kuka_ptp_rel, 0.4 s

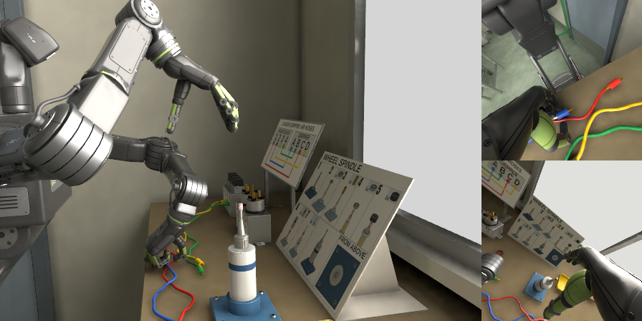R joints 99 55 -50 112 -99 111 -131, 431 -264 368, 0 0 -100, 100 0 0, 96, tips 15 -12 123, 21 106 124, 4 106 125, -13 107 122, -28 104 102. L joints 79 -4 -99 76 -76 96 84, 356 -41 1, 21 23 -95, 98 -4 21, 13, tips 17 -27 107, 17 -67 108, 7 -43 74, -10 -40 66, -22 -39 60. Torso joints 415. Base. Camera 352 -1050 418, 19 97 -15, 98 -20 -3

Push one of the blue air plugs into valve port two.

L: GRIP(3.8)
L: SET_thumb({thumb_x 0.0, thumb_y -2.6, thumb_z 0.0})
L: SET_index({index_x 0.5, index_y 6.2, index_z 0.2})
